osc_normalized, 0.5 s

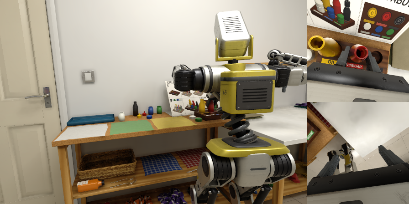R 260 -360 192, 0 0 -100, -26 -97 0, 110. L 478 -67 81, 56 11 -82, 20 -98 0, 43. Base. Camera -730 395 301, 99 -3 -15, -4 -100 -4

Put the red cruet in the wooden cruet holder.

[0.000, 0.000, 0.000, 0.000, 0.000, 0.000, -1.00, 0.000, 0.000, 0.000, 0.000, 0.000, 0.000, 0.00, 0.000, 0.000, 0.000]
